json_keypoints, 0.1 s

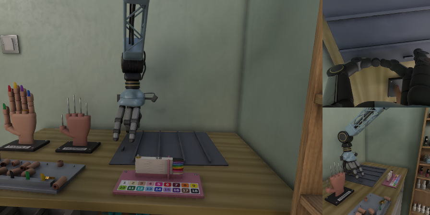R 648 -423 43, -5 2 -100, -94 34 6, 19, tips 0 -24 158, 30 107 170, 0 19 160, -30 106 170. Base. Camera -134 -397 284, 97 -18 -18, -18 -98 0
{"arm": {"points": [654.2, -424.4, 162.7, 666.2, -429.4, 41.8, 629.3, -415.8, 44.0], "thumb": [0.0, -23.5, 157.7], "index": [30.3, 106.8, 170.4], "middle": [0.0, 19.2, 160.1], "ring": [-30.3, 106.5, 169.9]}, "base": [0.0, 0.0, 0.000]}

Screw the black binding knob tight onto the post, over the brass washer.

{"arm": {"points": [608.4, -425.7, 188.5, 613.6, -428.1, 68.0, 590.2, -419.7, 69.4], "thumb": [0.0, -21.1, 156.8], "index": [30.3, 106.2, 170.8], "middle": [0.0, 15.6, 157.9], "ring": [-30.3, 105.0, 170.5]}, "base": [-0.1, 0.0, 0.000]}
